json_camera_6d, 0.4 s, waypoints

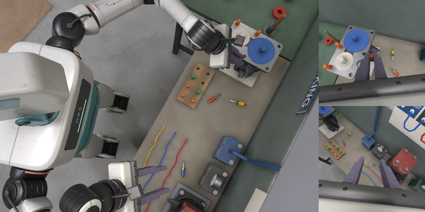R 7 195 709, 60 3 80, 10 99 -12, 46. L 277 -160 925, 63 14 76, -8 99 -12, 11. Base. Camera 1135, 0 -12 -99
{"right": {"position": [0.007, 0.195, 0.709], "rotation": [0.793, -0.153, -0.590, 0.102, 0.988, -0.119], "gripper": 0.046}, "left": {"position": [0.277, -0.160, 0.925], "rotation": [0.770, -0.011, -0.638, -0.084, 0.989, -0.119], "gripper": 0.011}, "base": [0.000, 0.000, 0.000]}

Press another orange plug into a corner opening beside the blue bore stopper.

{"right": {"position": [0.007, 0.195, 0.709], "rotation": [0.793, -0.153, -0.590, 0.103, 0.988, -0.118], "gripper": 0.046}, "left": {"position": [0.383, -0.206, 0.897], "rotation": [0.770, -0.052, -0.636, -0.028, 0.993, -0.114], "gripper": 0.000}, "base": [0.000, 0.000, 0.000]}
